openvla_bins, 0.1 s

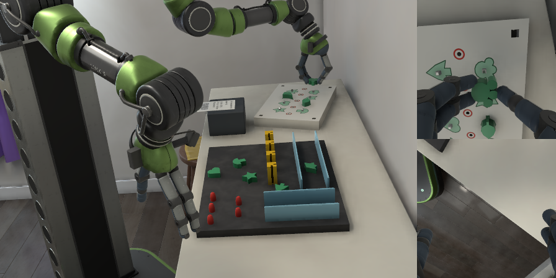R -77 123 894, 10 90 43, 63 27 -73, 126, tips 0 -75 146, 12 74 147, -12 74 147. L 345 -196 1686, 7 89 44, 86 17 -49, 22, tips 0 20 145, 12 -19 146, -12 -19 146. Base. Camera 656, -11 -90 -42

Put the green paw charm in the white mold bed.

128 128 128 128 128 128 255 128 128 128 128 128 128 128 128 128 129 131 131 127 120 123 14 128 128 128 128 128 128 128 128 128 128 128 128
